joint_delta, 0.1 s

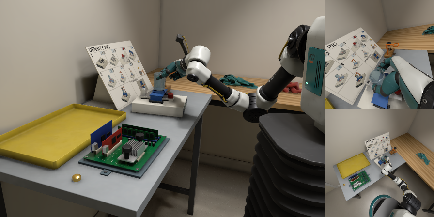R joints 16 33 121 -15 -90 117, 508 -458 153, 79 -8 -60, -11 -99 -1, 43, tips 15 17 124, 24 75 126, 6 75 125, -10 43 56, -22 42 51. Torso joints 253. Base. Camera 426 657 396, 6 -94 -33, -100 -7 4

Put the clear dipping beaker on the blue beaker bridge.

R496499498498505503486t501519496i499491499m500489497r500500500l500500500 B500500500
